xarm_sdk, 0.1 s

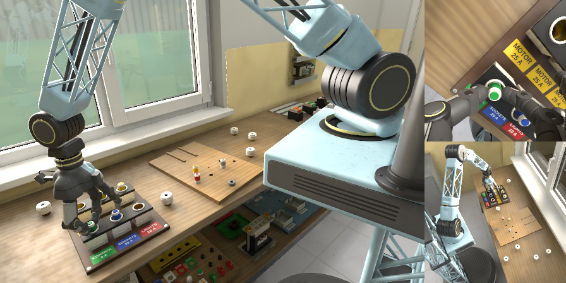R 565 459 81, 0 0 -100, 53 -85 0, 19, tips 0 -23 176, 30 94 176, 0 19 178, -30 102 174. Camera -50 644 544, 60 -69 -41, -77 -64 -5
arm.set_servo_cartesian([564.6, 458.8, 81.0, -179.9, 0.1, 32.0])
arm.set_gripper_position(103)
arm.move_thumb(0.0, -23.1, 175.7)
arm.move_index(30.3, 94.4, 176.1)
arm.move_middle(0.0, 18.8, 178.2)
arm.move_ring(-30.3, 101.6, 174.2)

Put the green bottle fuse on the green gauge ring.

arm.set_servo_cartesian([564.3, 458.6, 81.2, -179.8, 0.1, 32.0])
arm.set_gripper_position(116)
arm.move_thumb(0.0, -24.8, 175.7)
arm.move_index(30.3, 95.3, 175.7)
arm.move_middle(0.0, 19.6, 178.2)
arm.move_ring(-30.3, 102.7, 174.1)
